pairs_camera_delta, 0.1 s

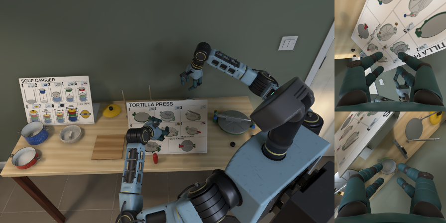R 113 -144 1217, -20 56 81, -70 -66 28, 30, tips 18 -23 131, 19 23 131, -19 23 131, -19 -23 131. L -30 75 1090, 38 -10 92, -70 -69 21, 30, tips 18 23 131, 19 -23 131, -19 -23 131, -19 23 131. Base. Camera 1080, -4 -70 -71

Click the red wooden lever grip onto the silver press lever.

R: position x=+1 y=+0 z=+0 rotation rx=+0.0 ry=-0.1 rz=+0.1 thumb thumb_x=+0 thumb_y=+0 thumb_z=-1 index index_x=+0 index_y=+0 index_z=+1 middle middle_x=+0 middle_y=+0 middle_z=+0 ring ring_x=+0 ring_y=+0 ring_z=+0 | L: position x=+1 y=+0 z=-1 rotation rx=+0.0 ry=-0.1 rz=+0.1 grip=-1 index index_x=+0 index_y=+0 index_z=+0 middle middle_x=+0 middle_y=+0 middle_z=+0 | base forward=+32 left=+30 turn_left=-1.7
